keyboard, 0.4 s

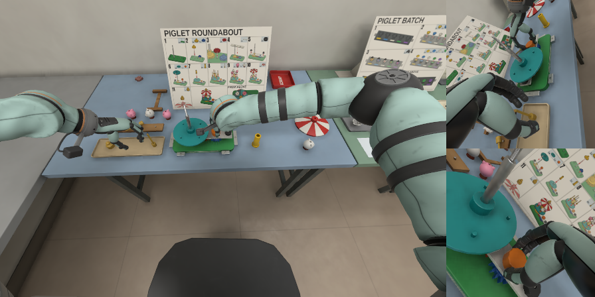R -28 464 378, -3 100 -2, -24 1 97, 26, tips 13 20 104, 20 58 106, 5 58 105. L -276 394 278, 0 100 0, -72 0 -70, 32, tips 13 -17 104, 20 -61 106, 5 -61 105. Base. Head 1 46. Camera 518, 0 84 54, 100 0 0

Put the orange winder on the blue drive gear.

R> r1 s1 x15
